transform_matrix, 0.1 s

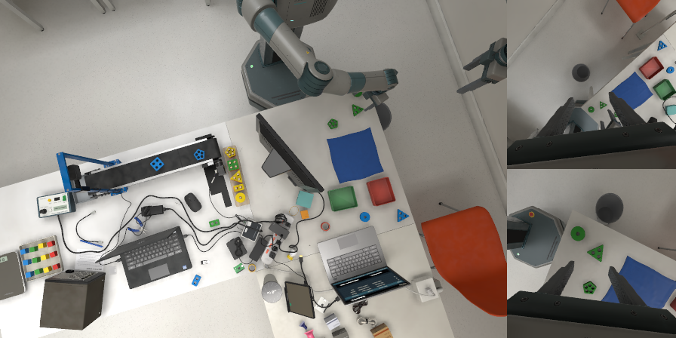R 512 210 136, -1 0 -100, 95 32 -1, 84. L 605 457 458, 1 0 -100, 84 -55 0, 84. Base. Camera 813 -408 1462, -9 1 -100, 26 97 -1
right matrix: -0.317 0.948 -0.008 0.512 0.948 0.317 -0.005 0.210 -0.002 -0.009 -1.000 0.136; gripper: 0.084
left matrix: 0.549 0.836 0.005 0.605 0.836 -0.549 0.003 0.457 0.005 0.003 -1.000 0.458; gripper: 0.084
base: 0.000 0.000 0.000

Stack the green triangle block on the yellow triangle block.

right matrix: -0.318 0.948 0.003 0.512 0.948 0.318 -0.002 0.227 -0.002 0.002 -1.000 0.083
